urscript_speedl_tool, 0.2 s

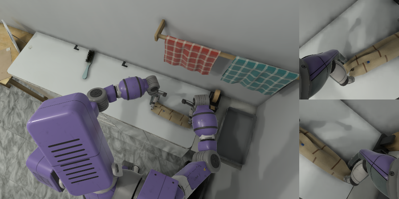R 149 1128 296, -26 75 -60, 31 66 69, 23, tips 15 28 124, 21 67 125, 4 65 125, -12 65 122. L -70 1127 391, -27 75 -60, -30 -66 -69, 23, tips 15 -28 125, 21 -66 126, 4 -66 125, -13 -65 121. Base. Camera 1965, -8 93 36, 100 8 0

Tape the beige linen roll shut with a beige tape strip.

speedl(in_tool([0.002, -0.012, 0.003, -0.08, 0.00, -0.05]), a=5) # right
rq_move(196) # right
set_thumb([0.000, 0.000, 0.000]) # right
set_index([0.000, 0.000, 0.000]) # right
set_middle([0.000, 0.000, 0.000]) # right
set_ring([0.000, 0.000, 0.000]) # right
speedl(in_tool([-0.001, 0.009, 0.002, 0.08, -0.03, 0.00]), a=5) # left
rq_move(194) # left
set_thumb([0.000, 0.000, 0.000]) # left
set_index([0.000, 0.000, 0.000]) # left
set_middle([0.000, 0.000, 0.000]) # left
set_ring([0.000, 0.000, 0.000]) # left
set_base([0.000, 0.000, 0.00])
